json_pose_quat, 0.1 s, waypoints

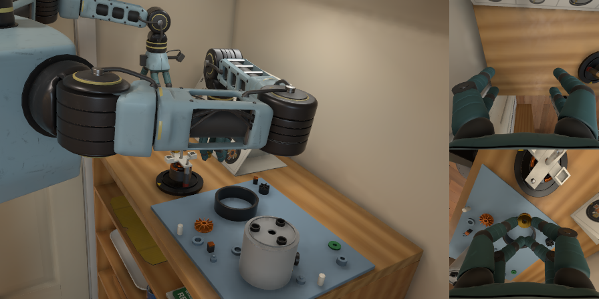R 470 -119 135, 0 -1 -100, 93 38 -1, 17, tips 19 -16 131, 19 17 131, -19 7 130, -19 -4 131. L 584 233 160, 0 0 -100, -31 -95 0, 91, tips 18 53 131, 19 -54 131, -19 -53 131, -19 53 131. Base. Camera -208 -672 577, 71 55 -44, 65 -75 10
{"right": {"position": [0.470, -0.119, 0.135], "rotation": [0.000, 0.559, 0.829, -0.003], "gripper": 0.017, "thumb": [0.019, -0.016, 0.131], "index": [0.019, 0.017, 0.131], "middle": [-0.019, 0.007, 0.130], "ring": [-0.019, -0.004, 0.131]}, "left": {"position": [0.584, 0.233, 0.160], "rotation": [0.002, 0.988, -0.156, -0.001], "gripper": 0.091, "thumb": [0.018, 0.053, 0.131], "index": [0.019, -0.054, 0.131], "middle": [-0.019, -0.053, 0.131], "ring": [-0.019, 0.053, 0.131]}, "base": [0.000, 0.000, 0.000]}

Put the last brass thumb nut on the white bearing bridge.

{"right": {"position": [0.471, -0.061, 0.133], "rotation": [0.001, 0.430, 0.903, 0.001], "gripper": 0.002, "thumb": [0.019, -0.005, 0.127], "index": [0.019, 0.001, 0.124], "middle": [-0.019, -0.008, 0.124], "ring": [-0.019, 0.011, 0.123]}, "left": {"position": [0.584, 0.234, 0.160], "rotation": [-0.001, 0.987, -0.163, -0.001], "middle": [-0.019, -0.053, 0.132], "ring": [-0.019, 0.053, 0.132]}, "base": [0.000, 0.000, 0.001]}
